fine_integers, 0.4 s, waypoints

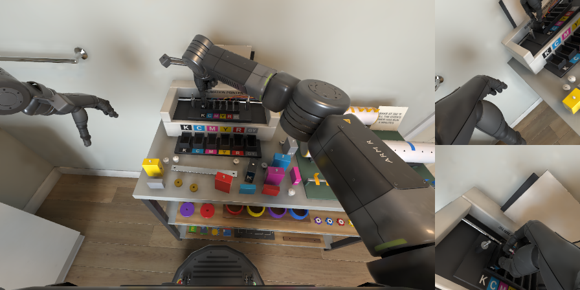R 647 56 158, 0 0 -100, 100 -7 0, 3, tips 15 33 125, 16 60 125, 6 44 75, -10 40 66, -22 39 60. L 438 342 194, 0 0 -100, -97 25 0, 96, tips 15 12 123, 21 -106 124, 4 -106 125, -13 -107 122, -28 -104 102. Base. Head 0 50. Camera 81 3 561, 62 0 -78, 0 -100 0
64703,5618,15753,22926,21431,-48,346,1472,3344,12465,1604,6003,12534,616,4376,7469,-1000,4026,6597,-2161,3920,5962,43821,34206,19379,-19231,24818,-52,9600,1509,1201,12308,2107,-10566,12424,401,-10619,12530,-1251,-10690,12154,-2811,-10437,10222,0,0,0,8,8728

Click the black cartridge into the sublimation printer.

64614,5617,14636,22924,21432,-45,399,1478,3315,12471,1503,6082,12527,614,4368,7471,-993,4052,6567,-2136,3952,5925,43739,34215,19411,-19231,24818,-56,9600,1509,1201,12308,2107,-10566,12423,401,-10619,12530,-1251,-10691,12154,-2811,-10437,10222,16,-4,-4,8,8725
